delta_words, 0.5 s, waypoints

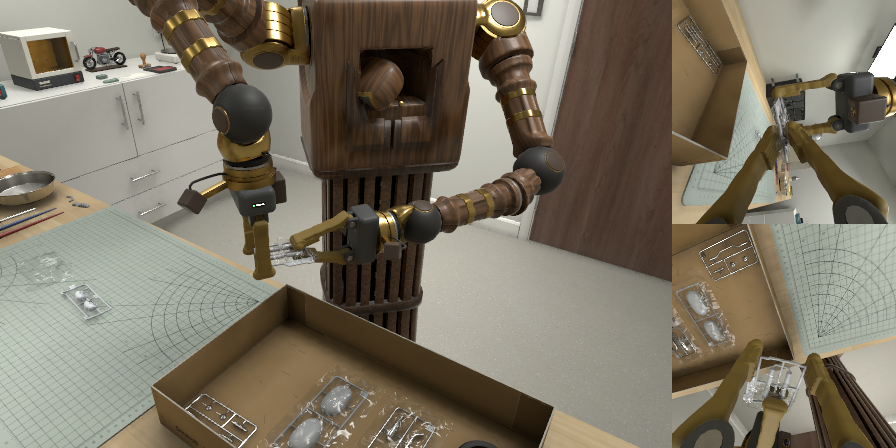R -113 381 581, 1 100 0, -37 0 93, 52. L -54 385 610, -92 -1 -39, 4 -100 -8, 5. Camera 538, 0 49 87, 100 0 0

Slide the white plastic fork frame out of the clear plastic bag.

R left 10 up 1 near 5 tipaway 0 close 6 L right 5 down 2 away 2 tipaway 0 close 2
